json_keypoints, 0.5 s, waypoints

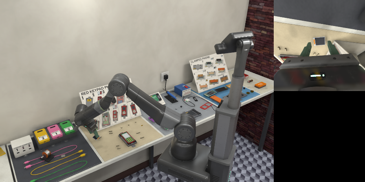R 668 87 867, -6 -30 -95, 98 -22 1, 57. Base. Camera -327 1117 1931, 47 -75 -47, -86 -51 -3
{"arm": {"points": [675.2, 122.6, 981.6, 630.4, 95.1, 867.0, 705.6, 78.5, 867.5]}, "base": [0.0, 0.0, 0.000]}

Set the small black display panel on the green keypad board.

{"arm": {"points": [671.9, 110.3, 954.7, 627.3, 82.8, 840.1, 702.5, 66.3, 840.6]}, "base": [0.0, 0.2, 0.000]}
